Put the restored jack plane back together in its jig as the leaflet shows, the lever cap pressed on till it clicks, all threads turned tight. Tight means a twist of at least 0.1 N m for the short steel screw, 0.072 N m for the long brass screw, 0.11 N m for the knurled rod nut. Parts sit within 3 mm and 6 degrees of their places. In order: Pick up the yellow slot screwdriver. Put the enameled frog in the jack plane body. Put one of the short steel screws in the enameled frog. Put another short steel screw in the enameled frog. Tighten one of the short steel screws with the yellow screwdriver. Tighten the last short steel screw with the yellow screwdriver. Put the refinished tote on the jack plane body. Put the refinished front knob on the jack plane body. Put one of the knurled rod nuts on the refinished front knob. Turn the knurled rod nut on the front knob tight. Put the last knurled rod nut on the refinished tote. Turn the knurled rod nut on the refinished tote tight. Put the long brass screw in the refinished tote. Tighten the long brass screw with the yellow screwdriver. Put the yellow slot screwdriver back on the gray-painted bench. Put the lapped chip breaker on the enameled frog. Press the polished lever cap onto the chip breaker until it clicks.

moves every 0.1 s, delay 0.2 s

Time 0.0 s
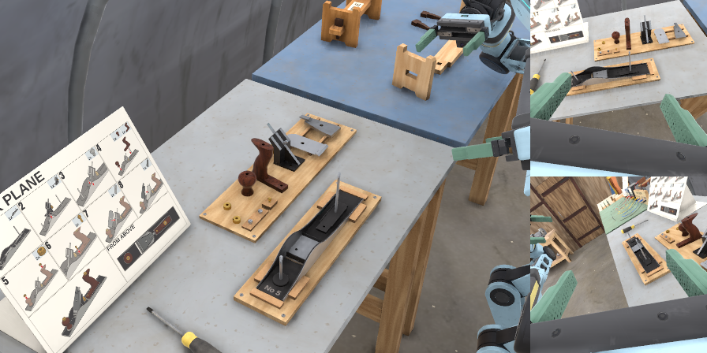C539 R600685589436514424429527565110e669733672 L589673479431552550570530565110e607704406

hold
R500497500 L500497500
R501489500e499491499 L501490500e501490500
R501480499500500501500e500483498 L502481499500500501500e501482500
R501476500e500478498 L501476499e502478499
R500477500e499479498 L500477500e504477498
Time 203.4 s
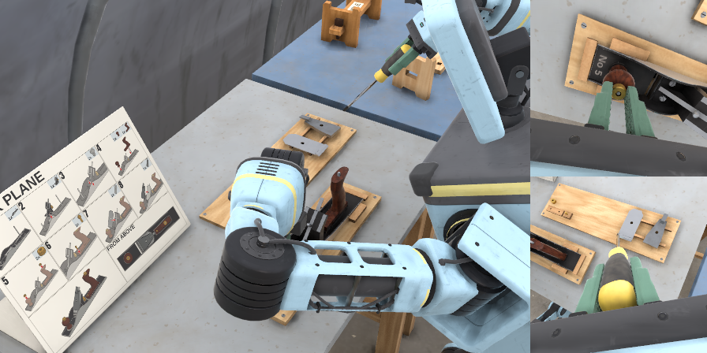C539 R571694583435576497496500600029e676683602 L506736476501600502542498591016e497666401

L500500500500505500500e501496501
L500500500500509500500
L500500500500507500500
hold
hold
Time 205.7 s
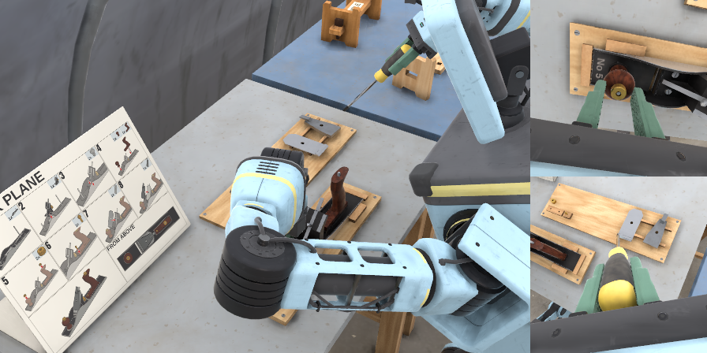C539 R571694583435576497496500600029e676683602 L506736476501600501557498582032e497666401

L487494526500499500500
L482505536
L480513540500498500500e495504540
L479517542e497505543
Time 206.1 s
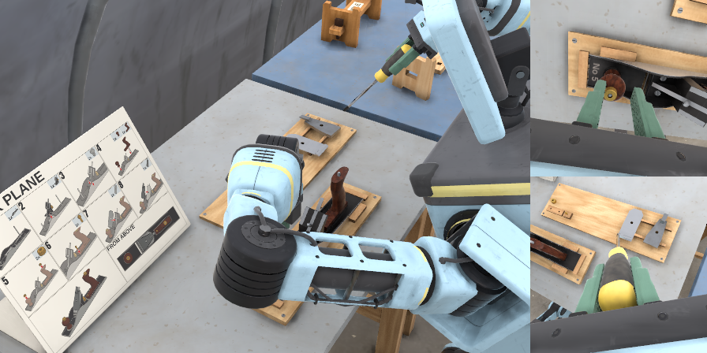C539 R571694583435576497496500600029e676683602 L503732482501600502556498583032e496664406

L479517542500499500500
L479517542500499500500
L479516542500498501500
L480516540
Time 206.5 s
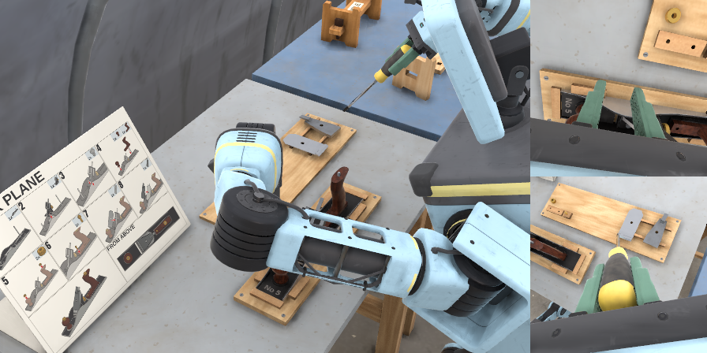C539 R571694583435576497496500600029e676683602 L494738500501600501555499584032e494667424

L482515536
L486511527
L490507518501499501500
L495503508
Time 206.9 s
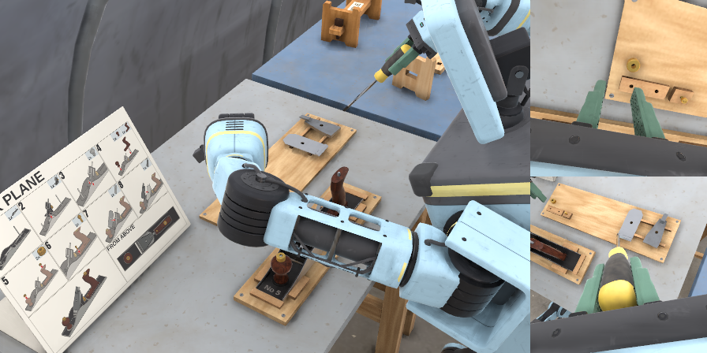C539 R571694584435576497496500600029e676683602 L485745517501600500553499585032e496674443

hold
L500500500500500500500
hold
hold
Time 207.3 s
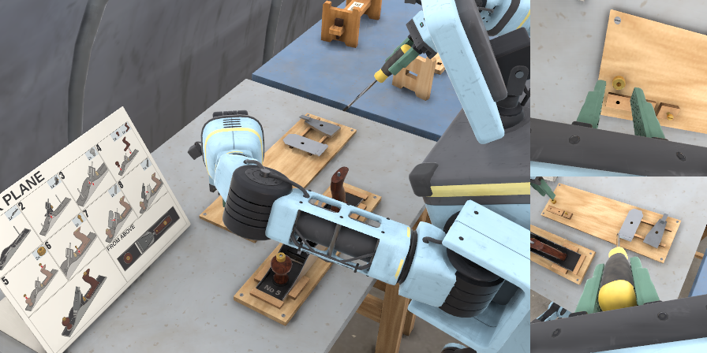C539 R571694583435576497496500600029e676683602 L482747521501600501552499585032e497676447

L501507500
L501514500
L501517500
L501515499
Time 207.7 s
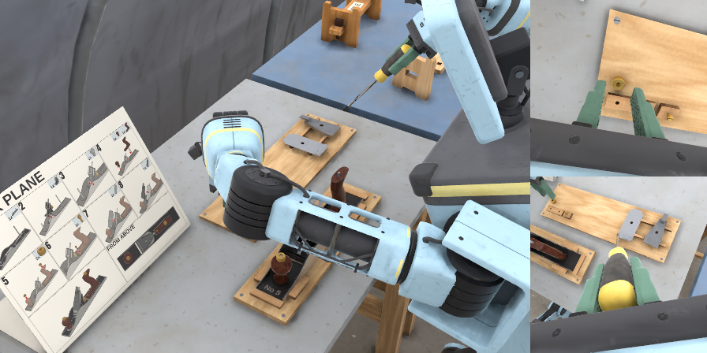C539 R571694583435576497496500600029e676683602 L483748521501600500552499585032e497677448

L500509499
hold
L500500500
L500500500500500500492
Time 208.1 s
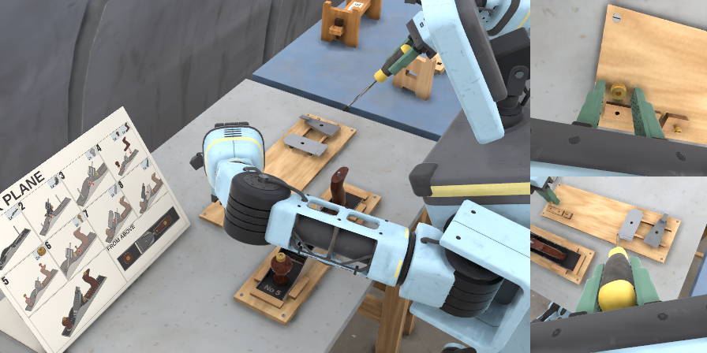C539 R571694583435576497496500600029e676683602 L483754521501600500552499585032e497680448

hold
L500500500500500500492
L500500500500500500492
L500500500500500500492
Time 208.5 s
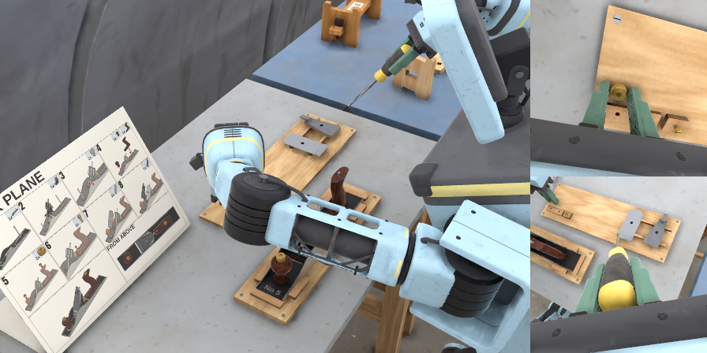C539 R571694583435576497496500600029e676683602 L483754521501600500552499585020e497680448

L500500500500500500492
hold
L500500500500500500492
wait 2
L500493500
L501484500500498500500
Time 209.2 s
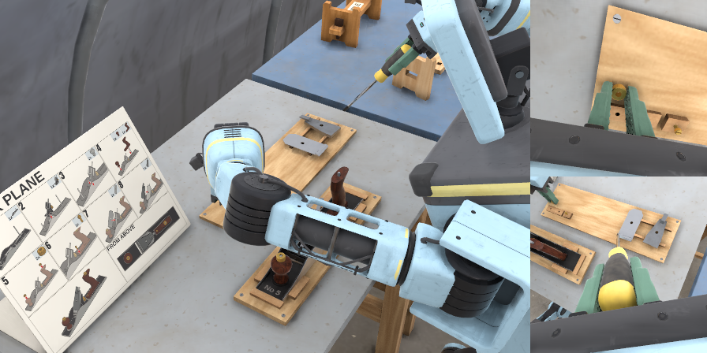C539 R571694583435576497496500600029e676683602 L483754521501600500552499585017e497680448

L508474501500491501500
L518468501499484501500e504474497
L530468501499481500500
L539472502500480500500
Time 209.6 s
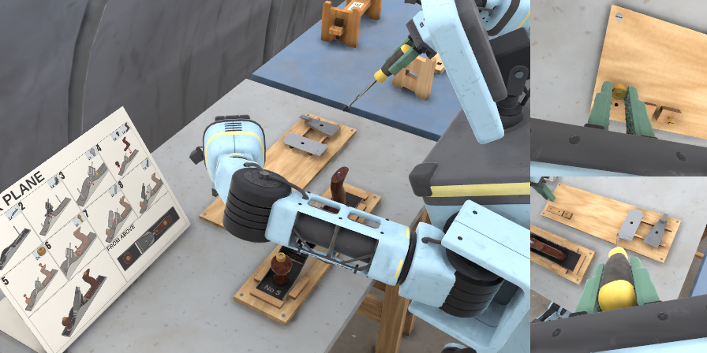C539 R571694583435576497496500600029e676683602 L484748521500600501547499588017e497676447

L543476502500479500500
L543476503499479499500
L544476503499480499500
L545477503499480500500
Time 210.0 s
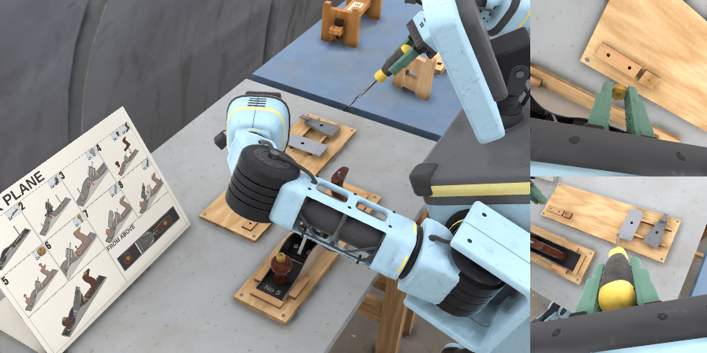C539 R571694583435576497496500600029e676683602 L500735523500600501519499598017e500665447

L544477502500480500500
L544476502500479500500
L540478502499479500500
L537481503499480500500e518477509
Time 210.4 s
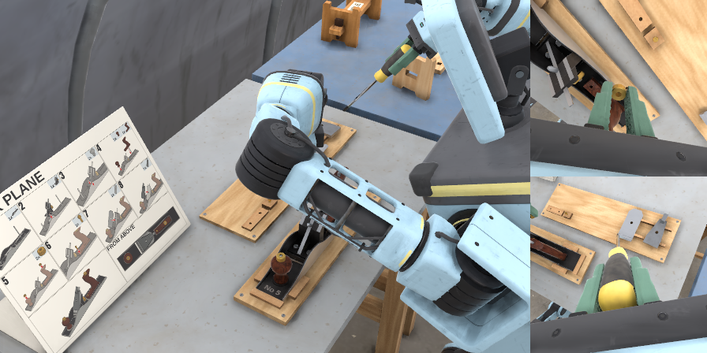C539 R571694583435576497496500600029e676683602 L520724525500600501488499599017e505656451

L528485502500480500500
L519490501500481500500
L509495501500488500500
hold
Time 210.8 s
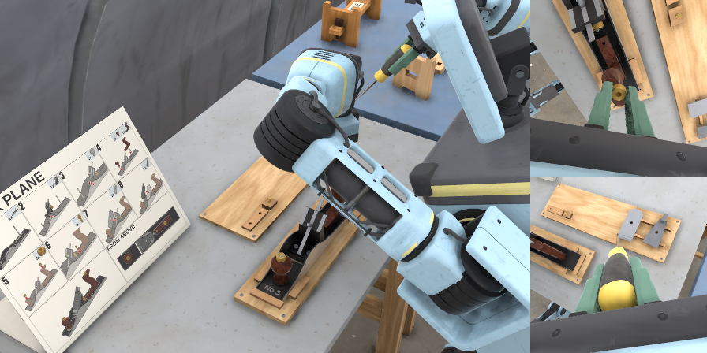C539 R571694584435576497496500600029e676683602 L535716526500600500458500591017e512646455

hold
hold
L500507499
L501514499501501499500
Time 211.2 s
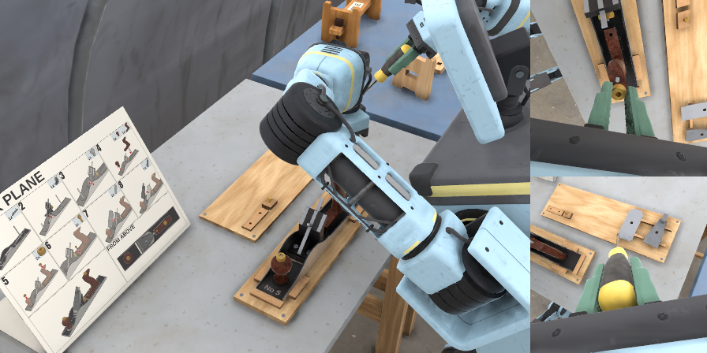C539 R571694583435576497496500600029e676683602 L538715526500600500449500586017e514644455

L501517500
L500516499501500500500
L501513499
L500508500
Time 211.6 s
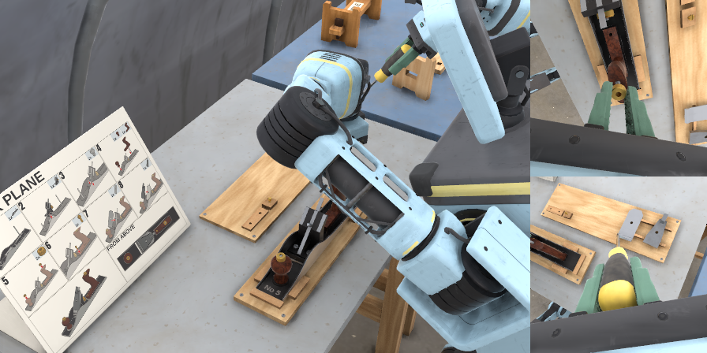C539 R571694583435576497496500600029e676683602 L538719526501600501449500586017e512647456

L500506500
hold
hold
L500500500
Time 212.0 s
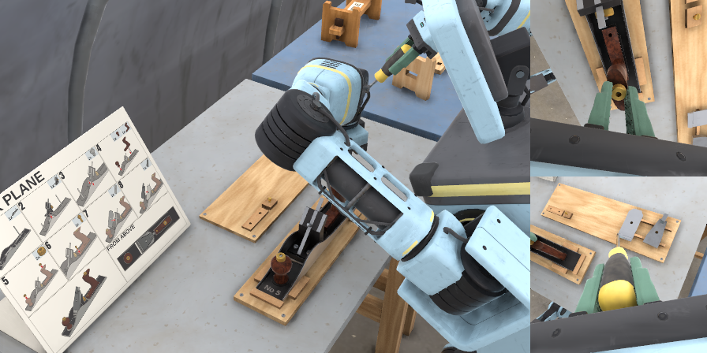C539 R571694583435576497496500600029e676683602 L538723526501600502449499586017e512648456

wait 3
L500500500500500500504
L499501500
L499501500500509500500
L499501500500532500500
L500501500500550500500
L500501500501557500500
L500501500501558500500
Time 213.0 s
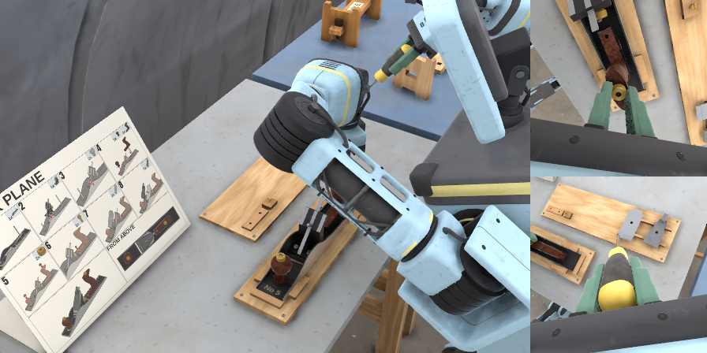C539 R571694583435576497496500600029e676683602 L538723526501600501469499595017e510650456

L500501500500558500500e494512500
L500501500500558500500
L500501500501557500500
L500501500501558500500
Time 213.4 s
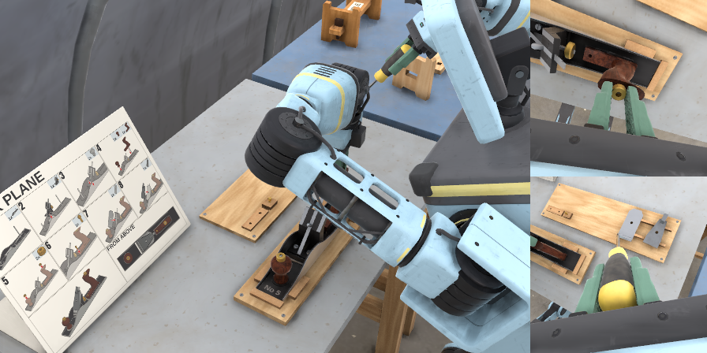C539 R571694583435576497496500600029e676683602 L538723526501600501552498585017e507656456

L500501500500558500500
L500500500500558500500e497511502
L500500500501557500500
L500500500501557500500
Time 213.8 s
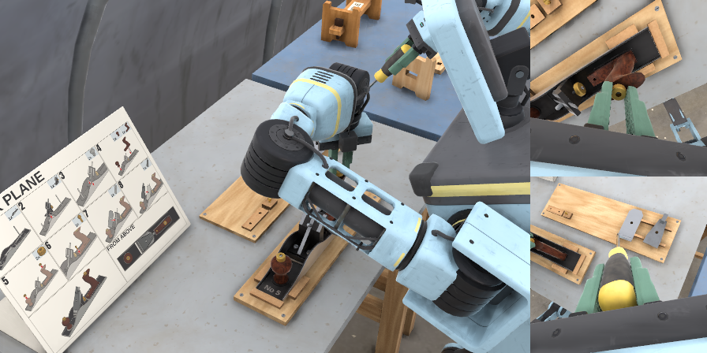C539 R571694583435576497496500600029e676683602 L538724526501600501599499515017e505662457

L499500500500557500500
L499500500500557500500e498507500
L499500500501557500500
L499500500501557501500
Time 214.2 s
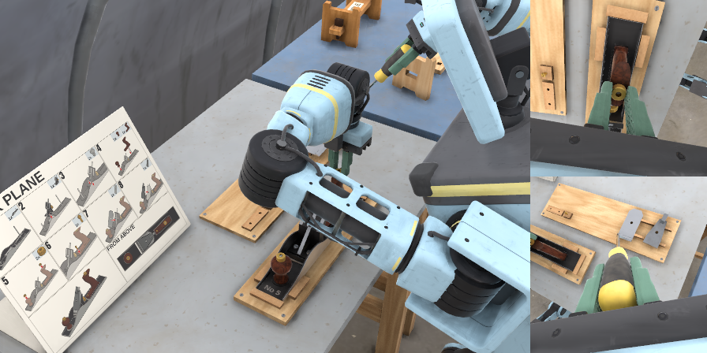C539 R571694583435576497496500600029e676683602 L538724526501600501575500434017e503668457

L499500500501556501500
L499500501500557501500
L499500501500557500500e500505502
L500500501501557500500
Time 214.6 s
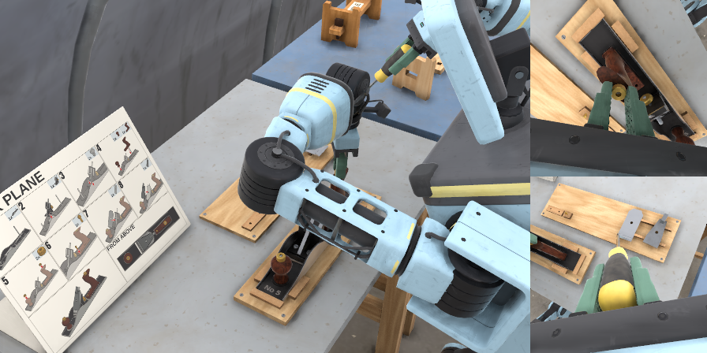C539 R571694583435576497496500600029e676683602 L538724526501600502498502400017e502671457

L500500501501557501500
L500500501501557501500
L500500501501557500500
L500500501500549500500e500503501
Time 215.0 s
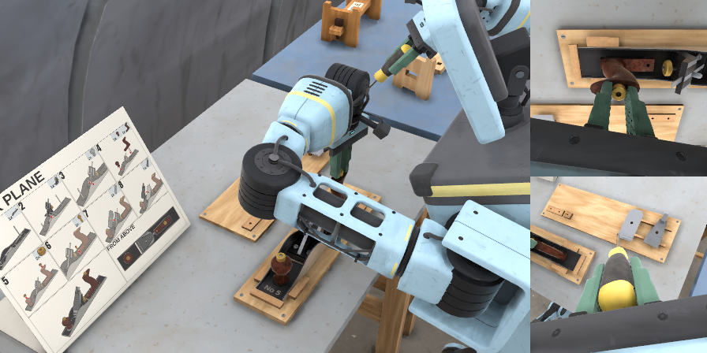C539 R571694583435576497496500600029e676683602 L538724526501600501422501437017e502674458

L500500501500526500500
hold
L500500501501501500500
hold
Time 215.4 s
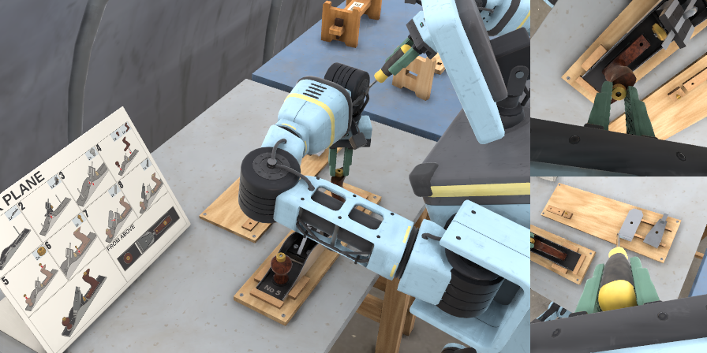C539 R571694583435576497496500600029e676683602 L538724526501600501400501498017e502676458

hold
L500500501500499500510
L499500500500495500509
L500500500500475500500
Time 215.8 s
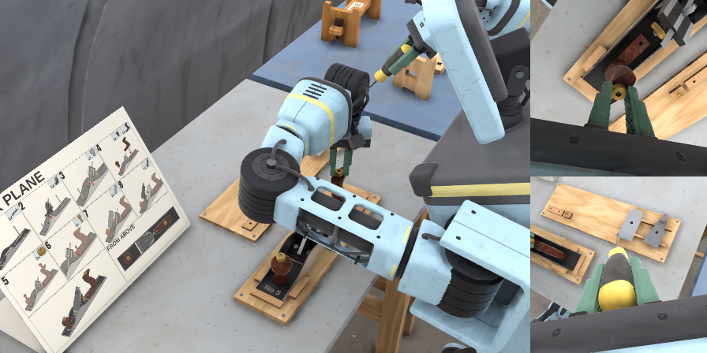C539 R571694583435576497496500600029e676683602 L538724526501600502400501499017e502676458

L500500500500453500500
L500500500500443500500
L500500500500442499500e501492499
L500500499500442499500
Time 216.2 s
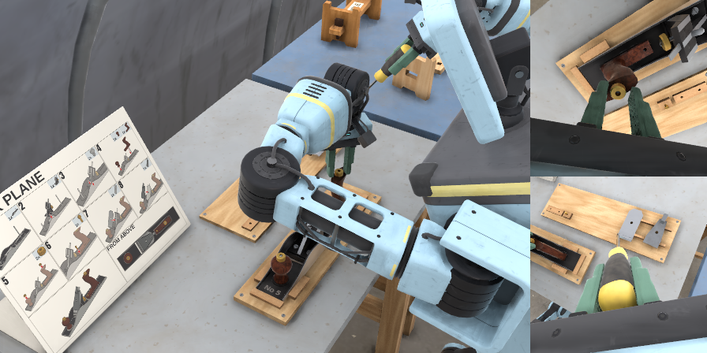C539 R571694583435576497496500600029e676683602 L538724526500600502407501463026e502675458

L500500499500441499500
L500500500499441499500
L500500500499441500500e502489500
L501500500500442500500
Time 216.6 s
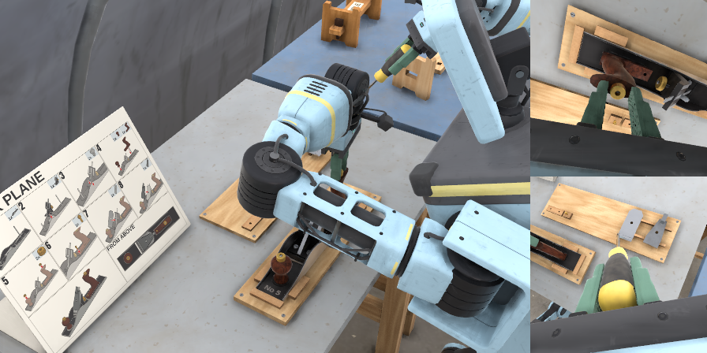C539 R571694583435576497496500600029e676683602 L538724526501600502470502405026e502673457

L501500500500442500500
L500500500500442499500
L499500500500441499500e502488497
L499500500499441500500
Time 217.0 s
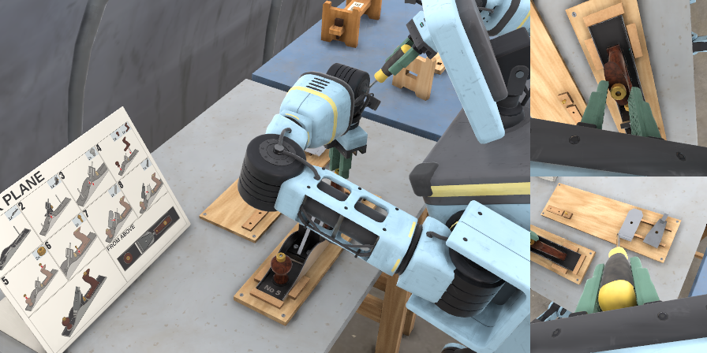C539 R571694583435576497496500600029e676683602 L538724526500600502555501417026e503668457

L500500500499442500500
L501500500500442500500
L500500499500442500500
L500500499500442500500e505486499
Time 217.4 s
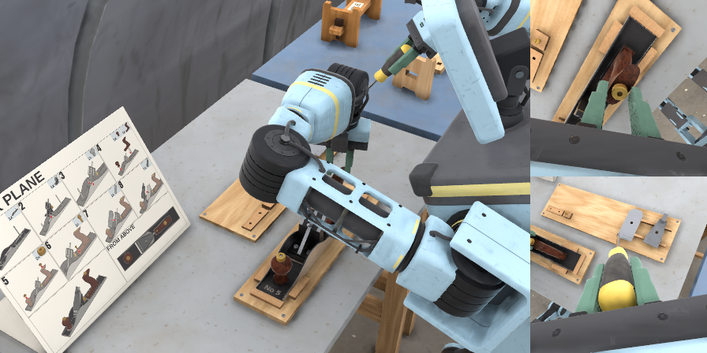C539 R571694583435576497496500600029e676683602 L538724526501600501600499492026e504664457

L500500500499442500500
L500499500499442500500
L500500500500441500500
L500501499500441500500e507484499
